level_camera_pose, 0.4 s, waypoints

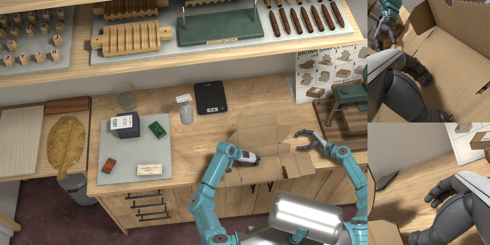R 447 1632 888, -91 40 6, 7 0 100, 58, tips 15 10 124, 21 83 125, 4 84 125. L 185 1660 781, 3 99 10, -100 4 -8, 60, tips 14 -8 124, 20 -84 124, 4 -83 125. Base. Camera 1676, -7 84 53, 100 8 0
R612908472409540506507500600058t500500500i500500500m500500500 L546915445503599510400504492060t500500500i500500500m500500500 B500500500

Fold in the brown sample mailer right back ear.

R600909478409540508509500600058t500501500 L546918445501600508400502492059t501499500i501500501
